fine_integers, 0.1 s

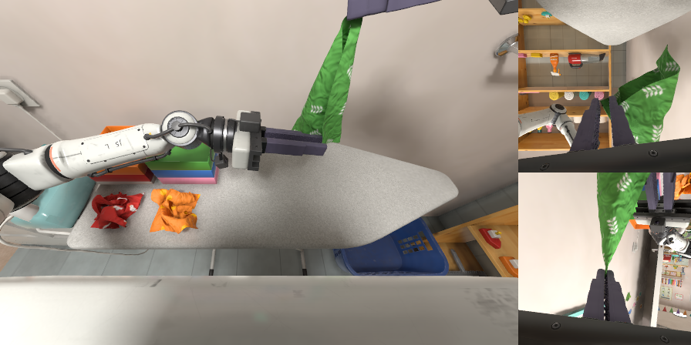R 449 -129 1285, 47 83 -31, -87 50 0, 3. L 389 -117 1088, 0 -99 -14, 99 2 -14, 16. Base. Head 0 55. Camera 142 0 1342, 57 0 -82, 0 -100 0
44859,-12903,128464,-9802,16871,7100,283,38869,-11736,108798,12355,14211,-12318,1615,0,0,0,8,9587

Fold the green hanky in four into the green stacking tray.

44859,-12906,128468,-9799,16870,7099,579,38887,-11723,108802,12364,14195,-12309,1315,17,-4,0,-6,9576
